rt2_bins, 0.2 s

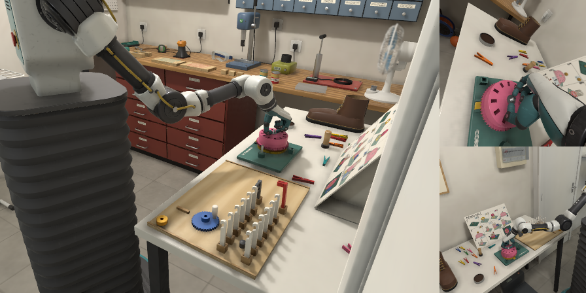R 635 -263 70, 1 1 -100, 99 -15 1, 9, tips 18 30 107, 18 62 108, 6 44 65, -10 43 57, -22 41 52. Base. Camera -174 -976 535, 55 71 -45, 80 -59 5

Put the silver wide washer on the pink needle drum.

0 128 128 127 128 128 128 222 128 124 129 128 131 128 128 128 128 128 128 128 128 128 129 128 128 128
